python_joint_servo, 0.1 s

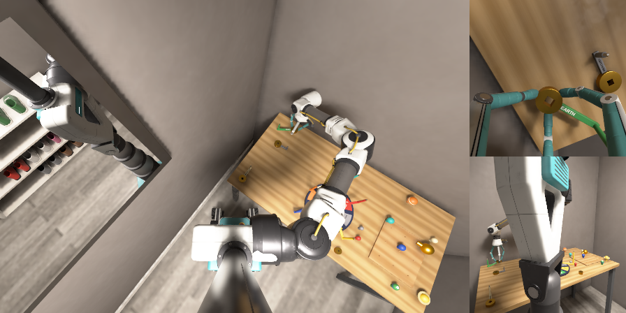R joints 86 41 -117 70 97 -61 -59, 656 -377 815, 0 0 -100, 4 100 0, 39, tips 0 -24 198, 23 15 199, -22 14 199. Torso joints 428. Base. Camera 43 -7 1927, 36 1 -93, 1 -100 0
arm.servo_j([1.500, 0.720, -2.036, 1.230, 1.687, -1.063, -1.034])
arm.gripper.move(0.039)
arm.move_thumb(0.000, -0.024, 0.198)
arm.move_index(0.023, 0.015, 0.199)
arm.move_middle(-0.022, 0.014, 0.199)
torso.move(0.428)
base.move(0.000, 0.000, 0.000)

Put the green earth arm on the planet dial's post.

arm.servo_j([1.592, 0.945, -2.094, 1.575, 1.571, -1.058, -1.052])
arm.gripper.move(0.024)
arm.move_thumb(0.000, 0.003, 0.189)
arm.move_index(-0.014, -0.008, 0.183)
arm.move_middle(0.014, -0.008, 0.183)
